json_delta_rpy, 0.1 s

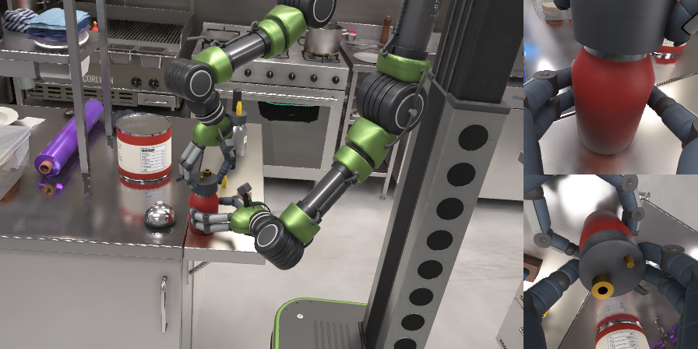R 455 196 130, 10 6 -99, 80 59 12, 50, tips 0 -34 145, 12 33 146, -12 34 146. L 452 199 57, 88 -43 -17, -44 -90 0, 57, tips 0 38 145, 12 -37 146, -12 -37 146. Base. Camera 331 1110 652, 0 -88 -48, -99 -5 9

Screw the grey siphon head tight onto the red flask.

{"right": {"position": {"x": -0.2, "y": 0.2, "z": 0.4}, "rotation": {"roll": 0.1, "pitch": 0.1, "yaw": -6.6}, "grip": 0.28}, "left": {"grip": 0.34}}
